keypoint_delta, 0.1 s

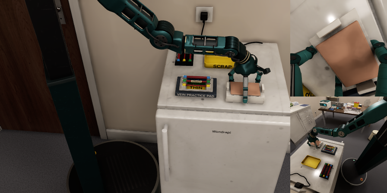R 358 963 1132, 8 100 -2, -94 7 -32, 114, tips 0 -60 154, 72 41 151, -46 27 153. Base. Camera 987, -5 66 75, 100 7 0

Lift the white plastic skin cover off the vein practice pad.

R500501501493500497509499502t500510500i503502499m504497500 B500500500
